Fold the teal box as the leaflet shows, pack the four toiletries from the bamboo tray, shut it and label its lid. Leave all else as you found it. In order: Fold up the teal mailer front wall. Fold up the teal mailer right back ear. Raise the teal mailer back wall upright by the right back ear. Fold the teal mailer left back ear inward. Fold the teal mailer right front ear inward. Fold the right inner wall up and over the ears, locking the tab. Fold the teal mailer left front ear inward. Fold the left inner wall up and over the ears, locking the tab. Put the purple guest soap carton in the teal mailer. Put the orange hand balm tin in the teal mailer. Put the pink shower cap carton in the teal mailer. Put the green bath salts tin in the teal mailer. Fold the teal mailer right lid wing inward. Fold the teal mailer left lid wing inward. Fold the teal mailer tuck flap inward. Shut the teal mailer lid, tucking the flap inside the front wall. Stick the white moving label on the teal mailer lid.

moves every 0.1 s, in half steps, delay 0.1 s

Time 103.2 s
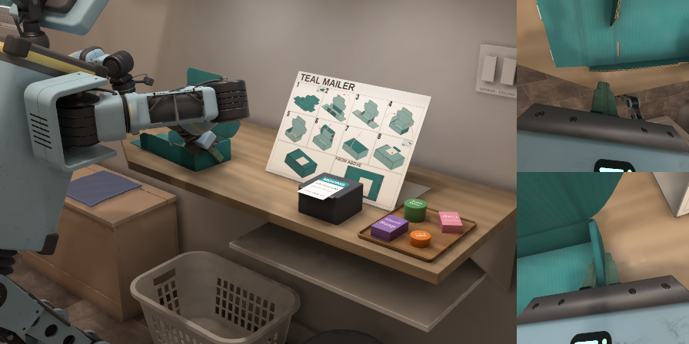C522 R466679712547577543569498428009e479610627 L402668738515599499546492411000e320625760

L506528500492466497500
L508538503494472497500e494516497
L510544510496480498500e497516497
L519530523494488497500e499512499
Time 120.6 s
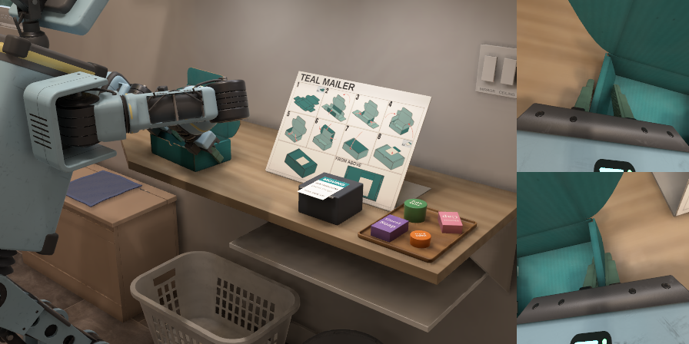C522 R466679712547577543569498427009e479610627 L431675750541573554574508433030e340630754

L498512504499502501490
L498512507497504500490
L498514507496502501490
L497514508497502503490
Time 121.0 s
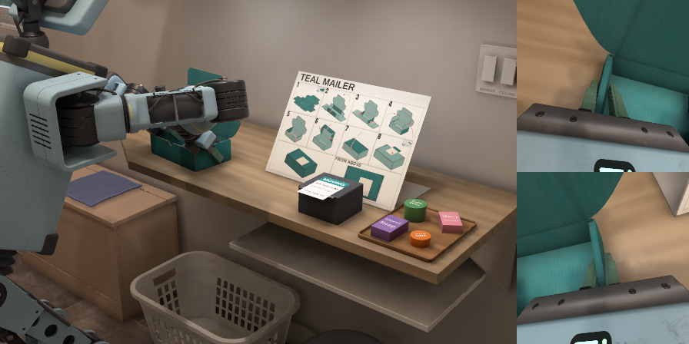C522 R466679712547577543569498427009e479610627 L431675751546573551572503430018e337630755

L497514508497502503491
L498514507496502504493
L501514504496502504495
L501512504497500503495
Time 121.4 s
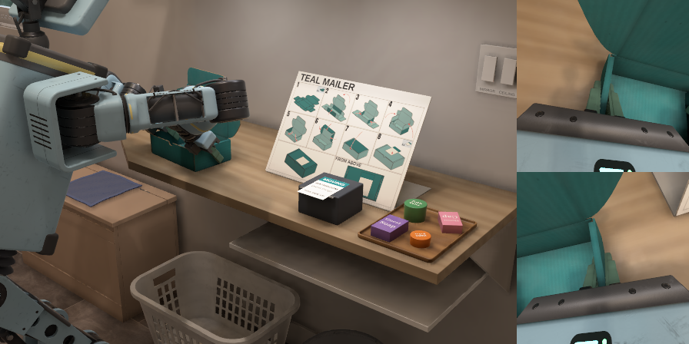C522 R466679712547577543569499427009e479610627 L431675751549573547569500427009e333630756

L501512504497498503495
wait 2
L501516504497498503508
L501522504
L501530504
L501534504497498503508
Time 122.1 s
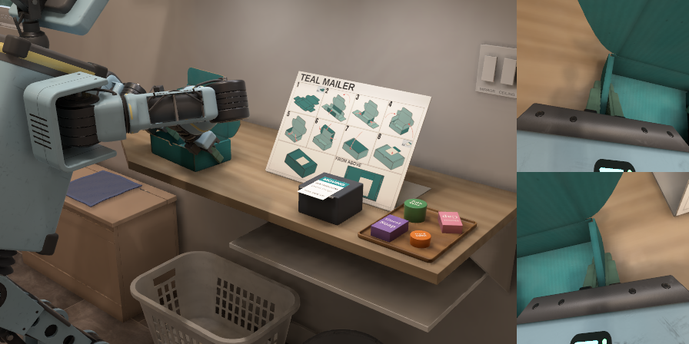C522 R466679712547577543569499427009e479610627 L431676751549573547569500427010e333630756

L501536504
L501532504
L501536504
R504528502 L501540504
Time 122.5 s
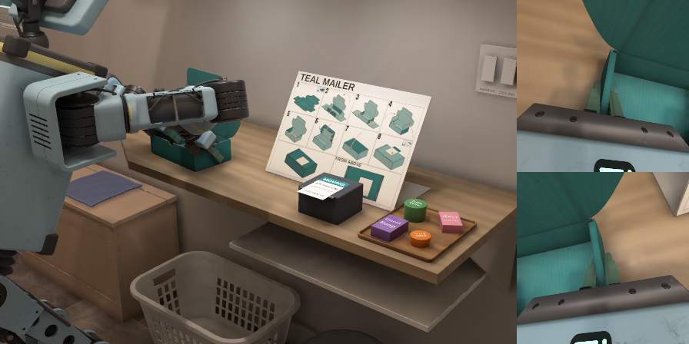C522 R466679712547577543569499427009e479610627 L430678751548574546569500428010e333632756

L501540504
L503540506e497514497
L503540506e497514497
hold
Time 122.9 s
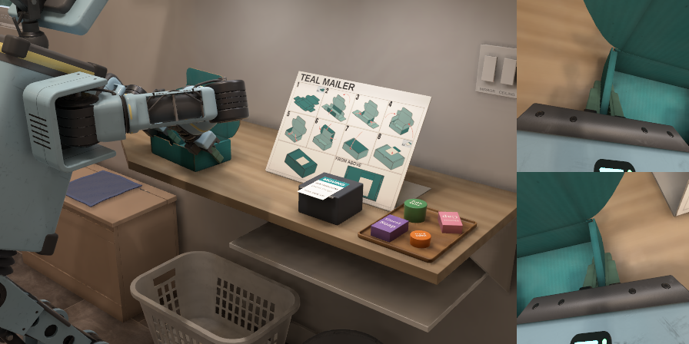C522 R466679712547577543569499427009e479610627 L430679751547576545569500428010e334631756

hold
hold
R503516500510500490517 L504518507504502496516
R499500499512500489522 L503494506503504497521
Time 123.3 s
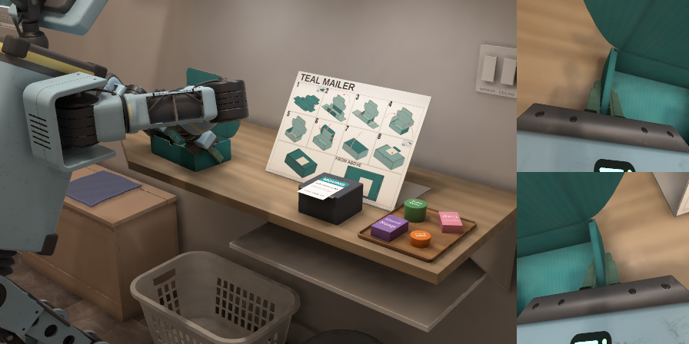C522 R466679712547577543569499427009e479610627 L430679751547576545569500428010e334631756

R485472484507500493500 L488462492500502500500
R466444469500500500509e505466485 L470432476496500504504e490460512
R459428462497500506500e503452486 L460424466491500508500
R462432462493500510506e503456483 L459436467491500511500
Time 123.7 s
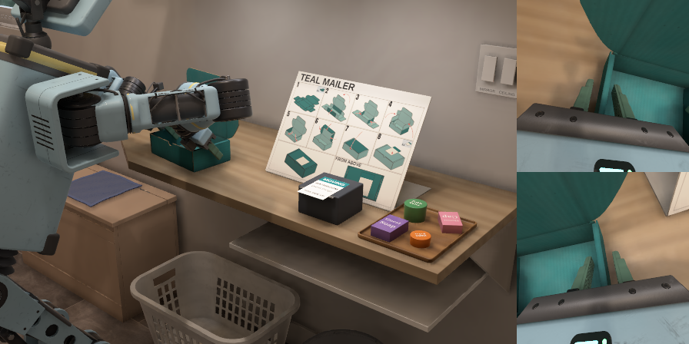C522 R463672708547577544569499427035e480607625 L427671748546578543568500427035e332627758

R475440461487500512500e505458476 L458454479493500510500
R486442456484500515510e507460466 L455466493494500508500
R492440447482500519500e510462452 L439476502493498507500
R496436440479500522509e510462447 L422480507493498507503
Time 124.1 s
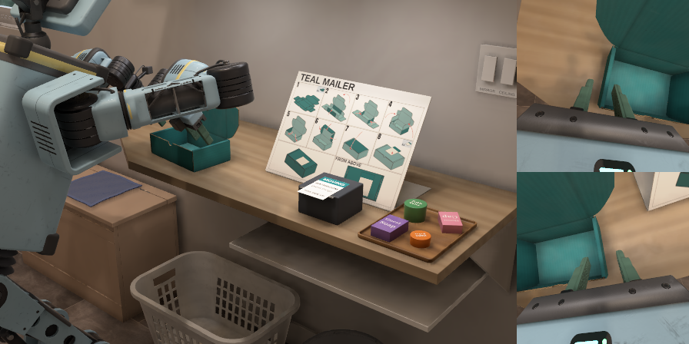C522 R457658699540584537569499427051e481597619 L418660744541583538568500427035e328620760

R499434438478500523500 L409482511494498508500
R501438442479500522500 L406482514494496508500
R500464465487500515500 L406484514491496508500
R500488489 L407482515491496508500
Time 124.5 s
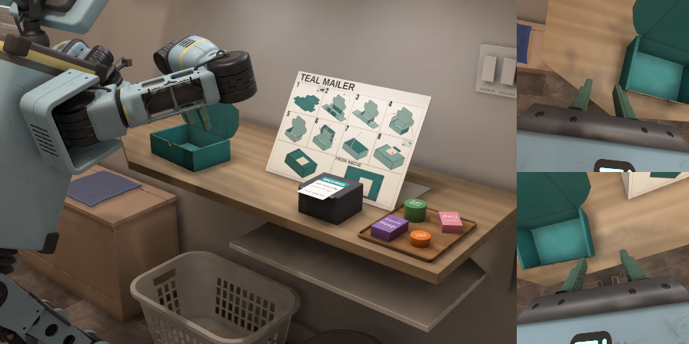C522 R456644686525594523569499427060e483590607 L399655746536587535570500428038e311616762

L407482515491498508500
L406482514494498508500
L406482514494496508500
L408482512491496508503
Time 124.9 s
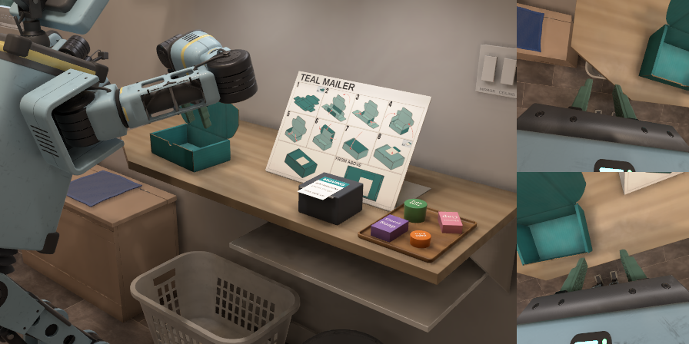C522 R456642684523595521569500427060e483589606 L378651749530590530571500430038e290613760

L409482514491498508500
L415482514494498508500
R500500500 L447490508
L483498502
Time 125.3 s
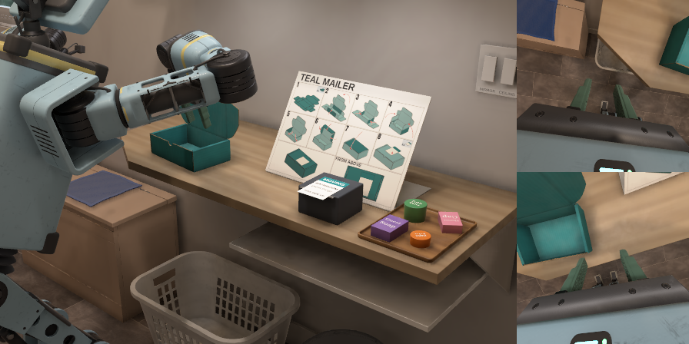C522 R456642684523595521569500427060e483590606 L358646752524594526573500431041e270609752

hold
hold
hold
hold
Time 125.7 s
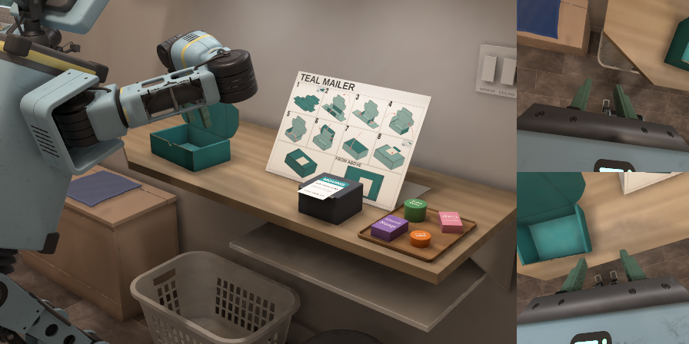C522 R456642684523595521569500427060e483589606 L356646752524594525573500432041e268608751

L500500500
L497498500
hold
hold
hold
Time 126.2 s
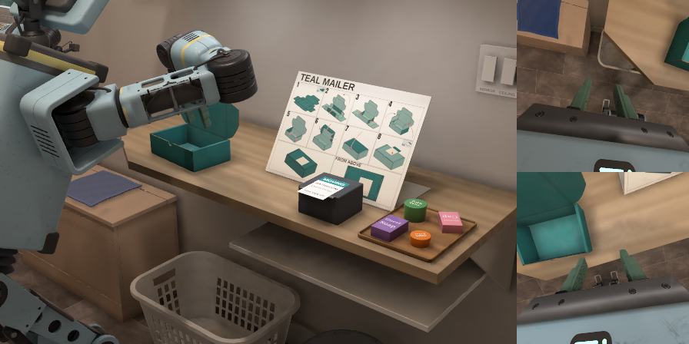C522 R456642684523595521569500427060e483589606 L355646752524594526573500432041e267608750

hold
B501497502
B502491505
B504484508
B505479510
B506474512
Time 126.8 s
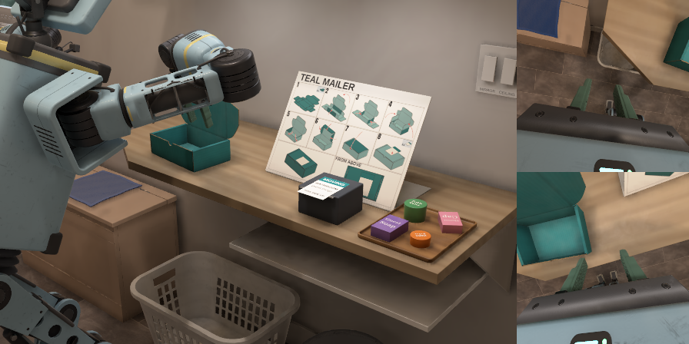C522 R458642684523595521570499428060e487589606 L356646750523594526574500433041e269608747

B508470515
B509468517
B509467517
B508466517
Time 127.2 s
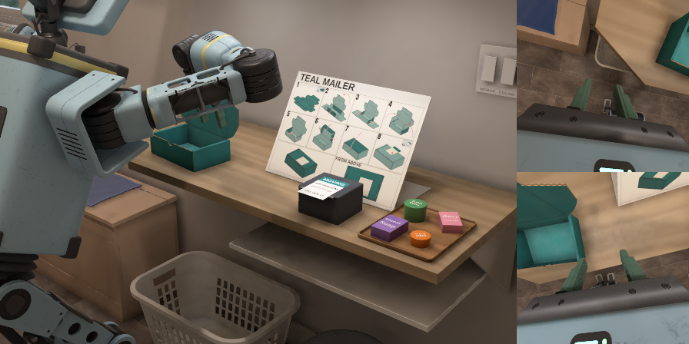C522 R467642683522595522573500431060e499589606 L363646744522594527577500436041e275608738

B508467516
B508469515
B507472514
B506477512
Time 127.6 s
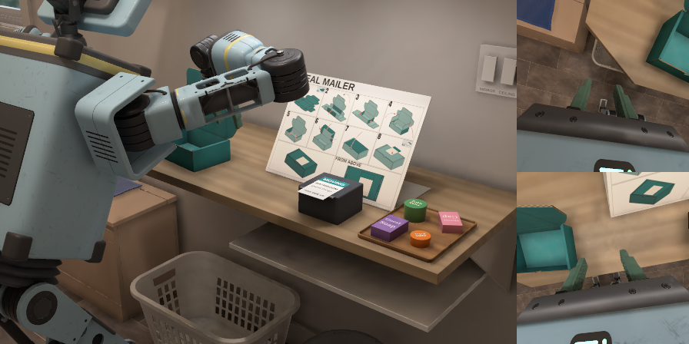C522 R478642681520595524576500435060e513589607 L370645738521594528580500440041e283608727

B505482509
B503488506
B501494503
hold
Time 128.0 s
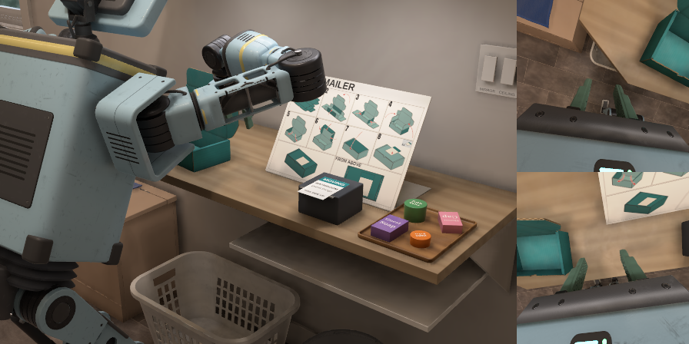C522 R484642681520595524578500437060e521589608 L375646734520594529582500442041e288608721

hold
hold
hold
hold
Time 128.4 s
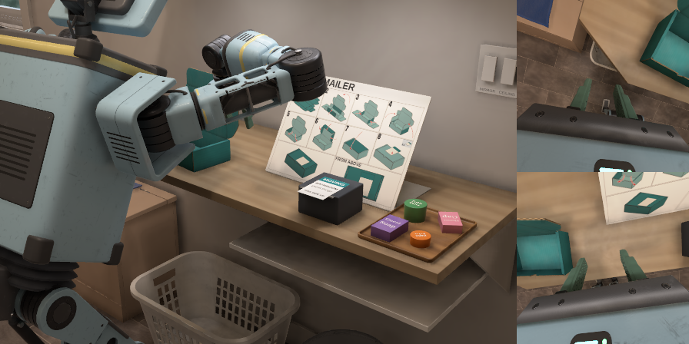C522 R484642681520595524578500438060e521589608 L374646734520594529582500442041e288608721

E489500
E465500
E437500
E419500
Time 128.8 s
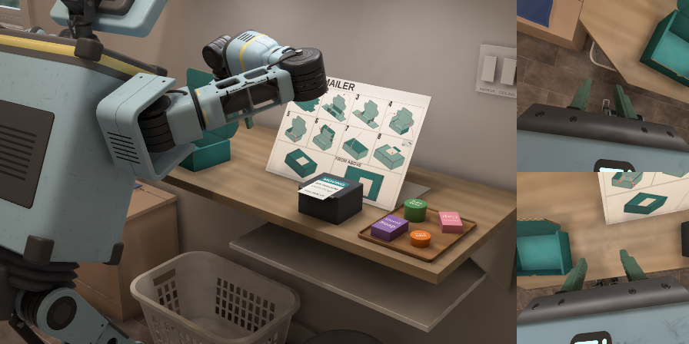C522 R484642681520595524578500438060e521589608 L375646734520594529582500442041e288608721

E423500
E447500
hold
hold
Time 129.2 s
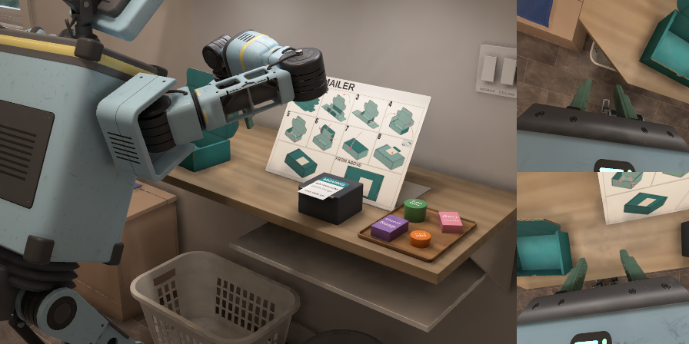C522 R484642681520595524578500438060e521589608 L375646734520594529582500442041e288608720

hold
hold
hold
hold
R529496473499514502503
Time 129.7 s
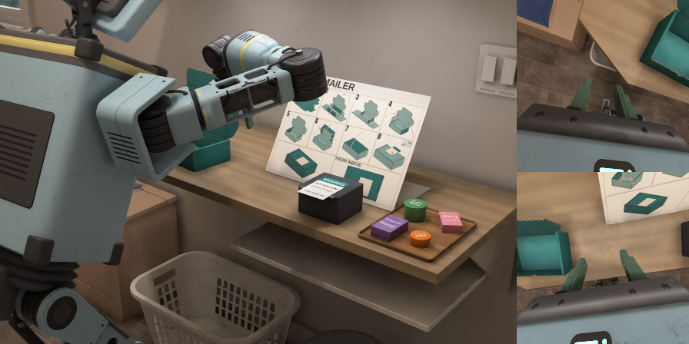C522 R484642681520595524578500438060e521589608 L375646734520594529582500442041e288608721

R556492445500530504506
R567488434501534506500
R567490434500534504504
R565490437498534503500e507502424
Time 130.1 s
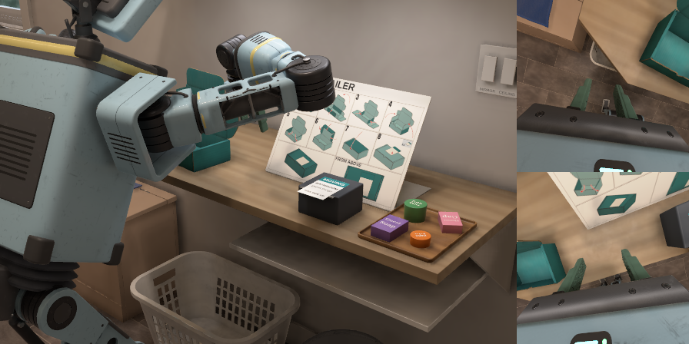C522 R496640670521596520564502423070e525591596 L375646734520594529582500442041e288608720

R565490437498534503500
R565494437500534504500
R565498437501534503506
R564506439499534502500
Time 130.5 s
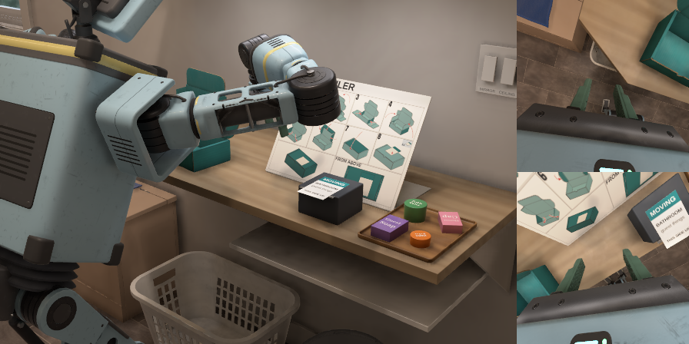C522 R510639656523596514541504409076e526593578 L375646734520594529582500442041e288609721

R564512439498534503503
R564514436500534504500
R564514436500534504503e486516439
R565514437498534503500
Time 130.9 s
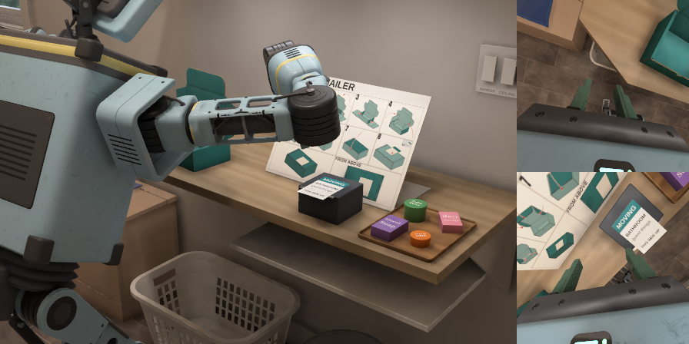C522 R524641642522597508516504401082e524599564 L375646734520594528582500442041e288609721

R567514438498536503503
R565516437500536504500
R565516437501534503503
R564518439499532502500
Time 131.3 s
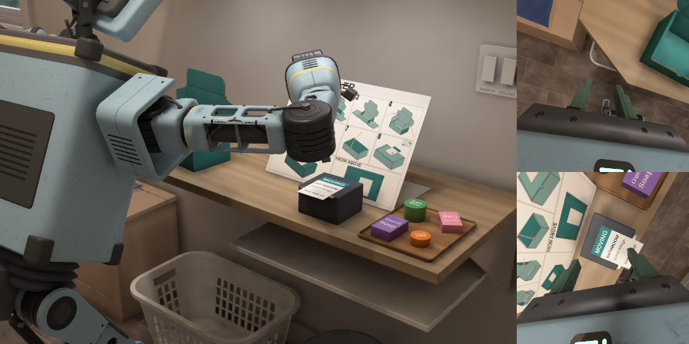C522 R539644628520598501489504401088e521603552 L375646734520594528582500442041e288608720

R562524439498532503503
R560530441500534504500
R560534441501534503504
R560534441501534503500
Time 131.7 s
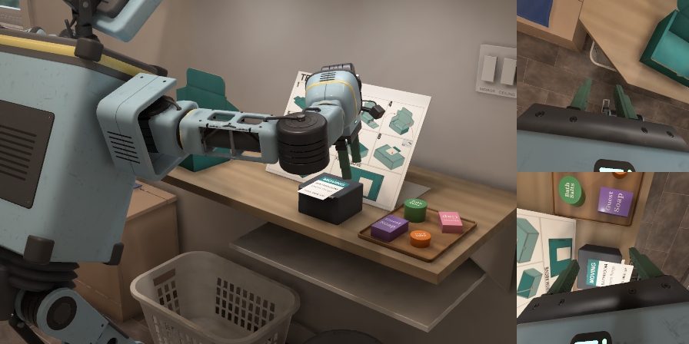C522 R553650615517599496464503407095e518606545 L375646734520594528582500442041e288608720

R560536441500534504503
R559536443498534503500
R557536443498532503500
R544530457499526502500
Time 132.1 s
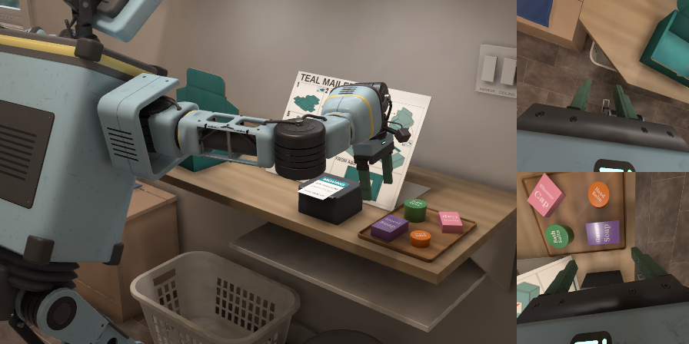C522 R566658602512599492441500419098e516608542 L375646734520594529582500442041e288608720

R529526473500518500500
R515534488
R506540494500502500500
R501526498
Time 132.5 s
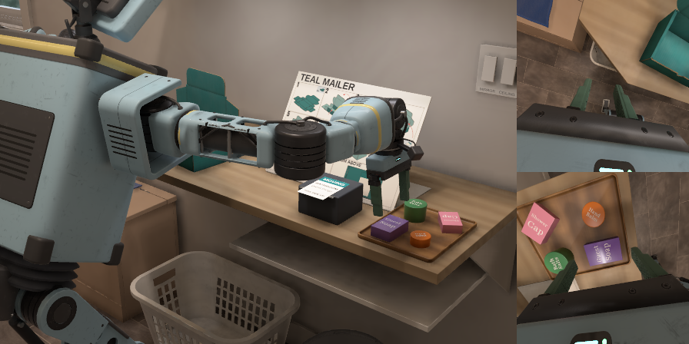C522 R572666596510599491432500427098e516608542 L375646734520594529582500442041e288608721

R500508500
hold
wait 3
R499498502
hold
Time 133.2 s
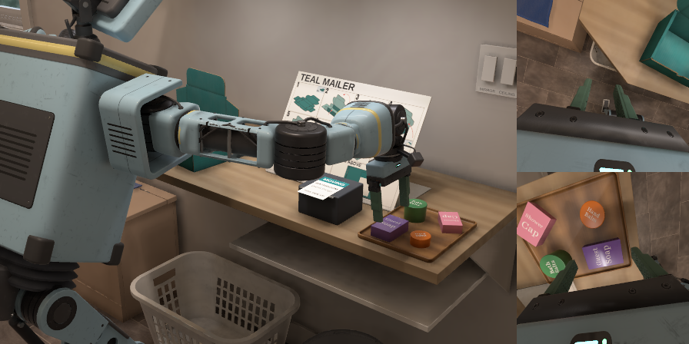C522 R572668596510599491432500427098e516609542 L375646734520594529582500442041e288608721

hold
hold
R501526503
R500550504
R498550503
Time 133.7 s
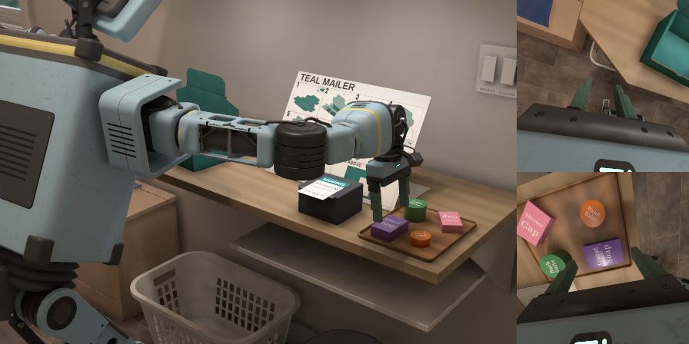C522 R572670596510599491432500427098e517609543 L375646734520594529582500442041e288608721

R499538502501498498500
R500520500
R500506500500500500500
hold
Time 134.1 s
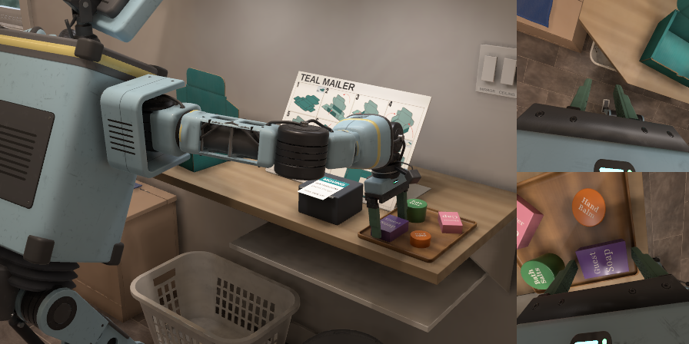C522 R571678597511599491433500426098e517610543 L375646734520594529582500442041e288608721

R500500500500500500497
hold
hold
R500498500500500500497
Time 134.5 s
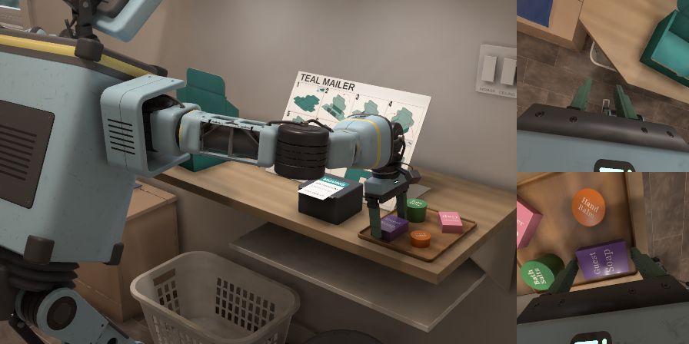C522 R571679597510599491433500426095e517610543 L375646734520594529582500442041e288608721

hold
R500500500500500500497
hold
R500500500500500500497
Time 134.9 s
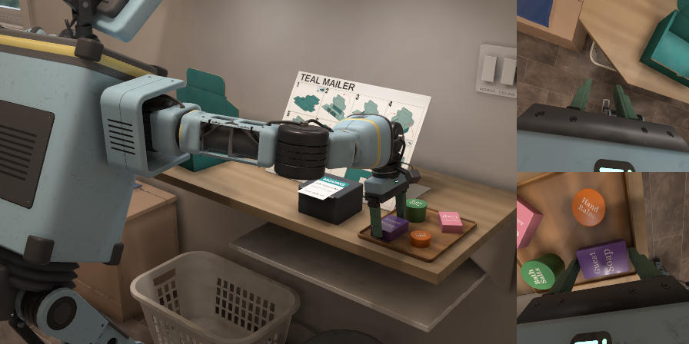C522 R571678597510599491433500426089e517610543 L375646734520594529582500442041e288608721

hold
R500500500500500500497
hold
R500500500500500500497
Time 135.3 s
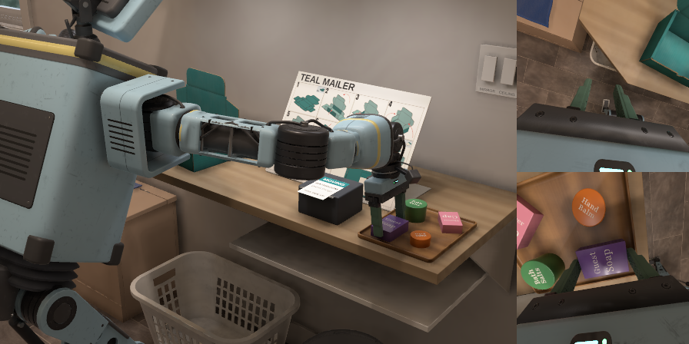C522 R571678597510599491433500426083e517610543 L375646734520594529582500442041e288608721

hold
R500500500500500500497
hold
R500500500500500500497
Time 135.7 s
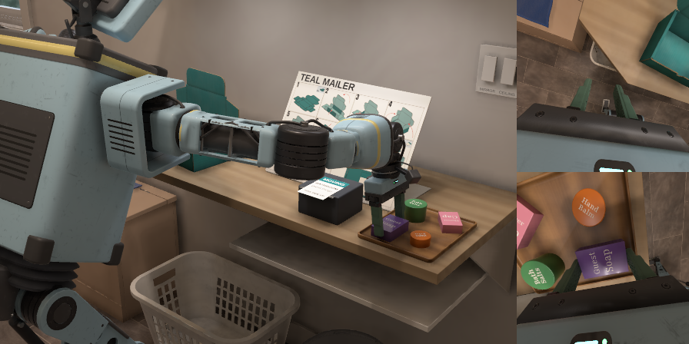C522 R571678597510599491433500426078e517610543 L375646734520594529582500442041e288608721

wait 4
R499460502
R498422503
R489418510500496500500
R477436518500490500500
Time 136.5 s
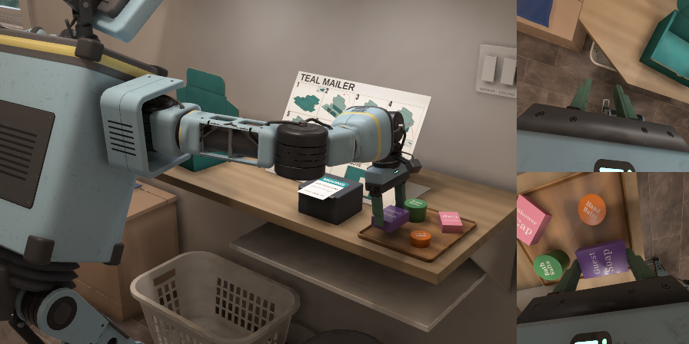C522 R571670597511599491433500426078e517609543 L375646734520594529582500442041e288608721

R463446533500484500500
R450448546500476500500
R439448556500472500500
R435448558499472502500
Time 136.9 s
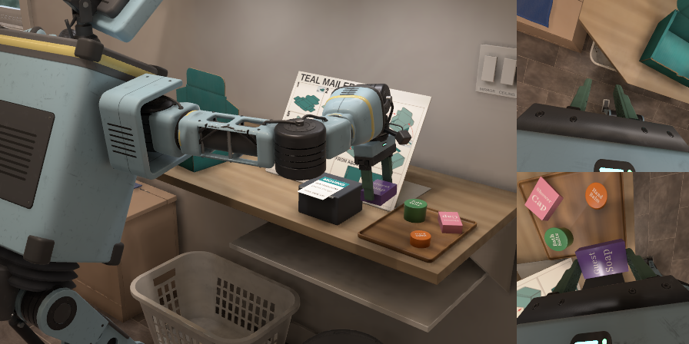C522 R563657604512599492442501418078e517608542 L375646734520594529582500442041e288608721

R434448560499470502500
R434448560500470500500
R432452559500472500500
R432458559499472502500e514480537 Le502500501
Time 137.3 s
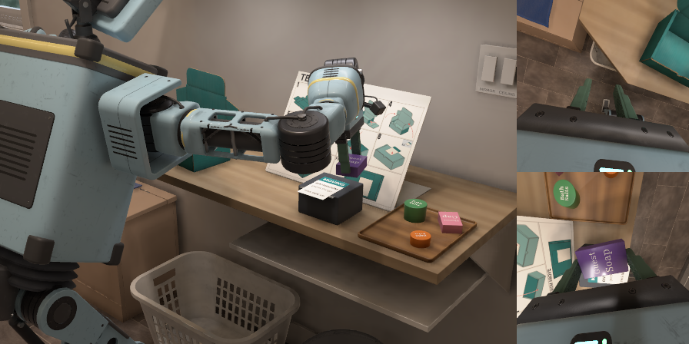C522 R549645617514599495462500407078e519606547 L375646734520594529582500442041e288608721

R431472561501472503500e515480540
R429484564502472501500e514482546
R425492567500470500500e517484553
R424494568500470500500e516482562
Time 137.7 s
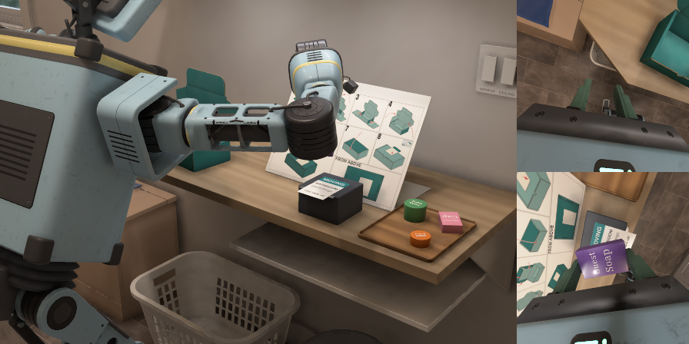C522 R533639631514599498483500401078e523602557 L375646734520594528582500442041e288609721

R420496571500472500500e515482571
R420496571502470501500e512484576
R422494569501470503500e508482574
R424496568499470502500e504478580
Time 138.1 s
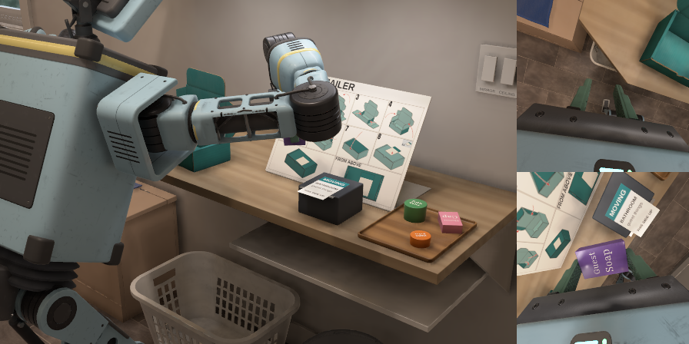C522 R516637646515599501506500400078e526598572 L375646734520594529582500442041e288609721

R425502567500472500500
R429508564502472501500
R431522561502472501500
R434536560500472500500
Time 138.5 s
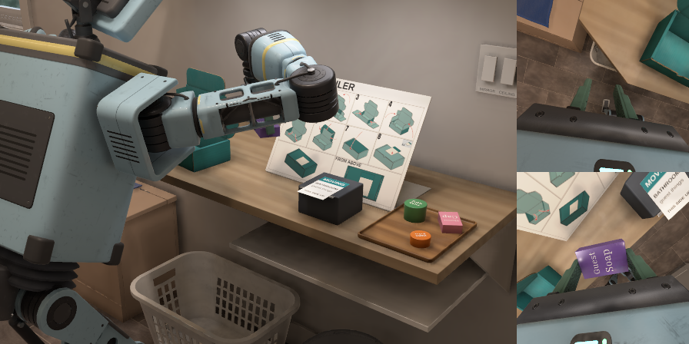C522 R499638661513599504528500404078e526595590 L375646734520594529582500442041e288609721

R432542559500472500500
R430546563500470500500e481508580
R430546563502470501500
R430546563502470501500
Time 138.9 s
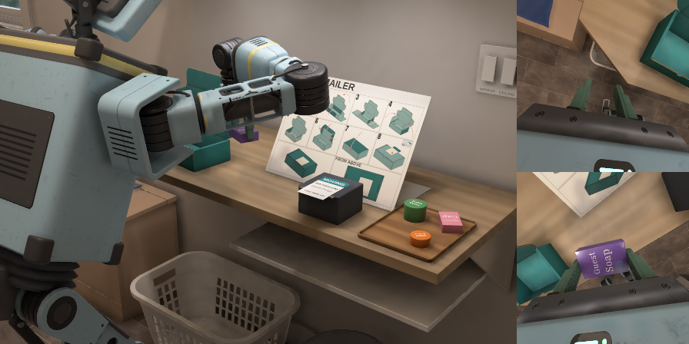C522 R484647674513599506549499413078e523597608 L375645734520594529582500442041e288608720

R431544561500472500500
R435534563500478500500
R434524567502488501500e453504579
R432514571502496501500
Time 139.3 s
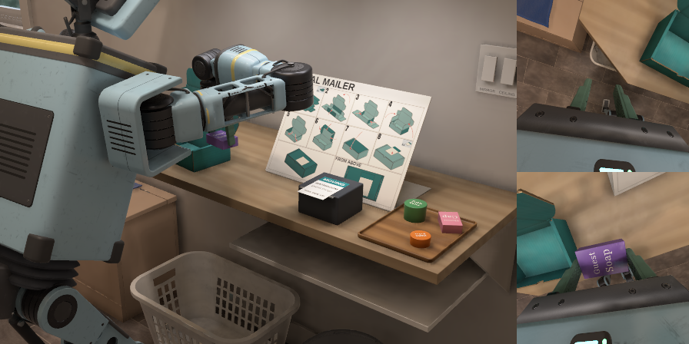C522 R469656688511599509565499424078e515601626 L375646734520594529582500442041e288608720

R433506574
R431504577
R431508577
R437506571
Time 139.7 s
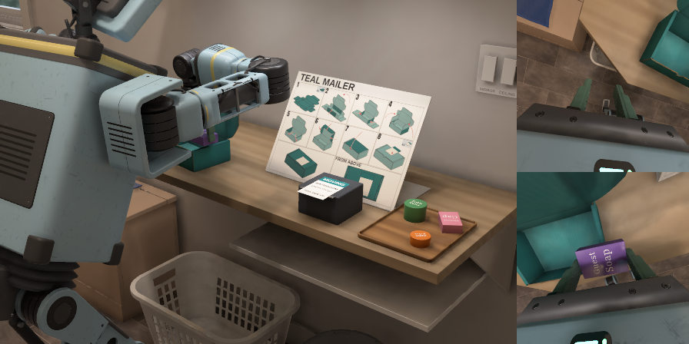C522 R454659705510599509567500426078e501602644 L375646734520594529582500442041e288609721

R461502544
hold
R503500499
hold
